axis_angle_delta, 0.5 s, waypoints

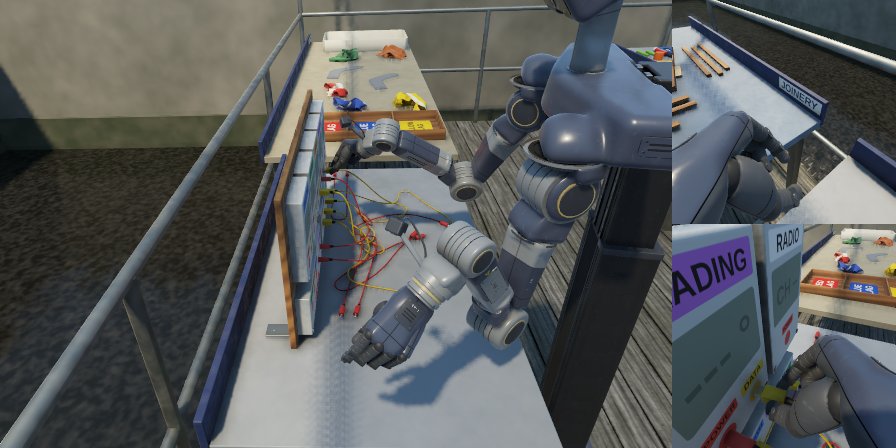R 599 -255 208, 60 11 -79, 29 -95 8, 4, tips 18 34 124, 16 60 125, 7 45 63, -10 43 55, -22 42 51. L 378 461 243, 61 -8 -79, -17 -98 -3, 15, tips 15 -26 124, 15 -68 126, 6 -44 74, -10 -40 66, -21 -39 59. Base. Camera 252 985 809, 23 -82 -53, -97 -25 -3

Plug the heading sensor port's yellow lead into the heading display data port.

right position: 0.4 0.4 -0.1; rotation: 0.59 -0.74 -0.32 3.1; gripper: 0.0; thumb: 0.4 3.8 -2.0; index: 0.8 -3.8 -2.2; middle: 0.0 0.0 0.0; ring: 0.0 0.0 0.1; little: 0.0 -0.1 0.1
left position: 0.1 0.0 0.0; rotation: 0.02 0.99 -0.15 0.1; gripper: 1.4; thumb: 0.0 0.0 0.0; index: 0.0 0.0 0.0; middle: 0.0 0.0 0.0; ring: 0.0 0.0 -0.1; little: -0.1 0.0 -0.1
base: 0.0 0.0 0.0
